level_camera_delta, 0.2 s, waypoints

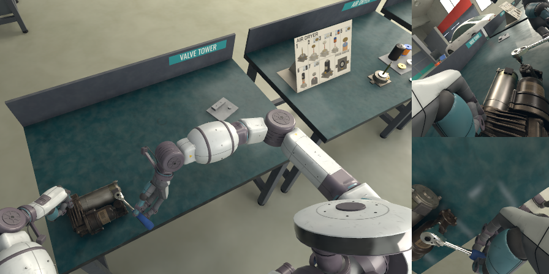R -190 1012 380, -59 33 -73, 33 93 16, 13, tips 21 41 152, 34 71 154, 8 76 154. L -462 1038 410, 6 98 19, -34 20 -92, 0, tips 30 -54 100, 25 -63 154, 8 -54 93. Base. Camera 1134, 4 81 58, 100 -5 0

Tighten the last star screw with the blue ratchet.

R513504533499460499488t512546477i498487495m500471484 L498521500497500500500t500500500i499495501m500500500 B500500500
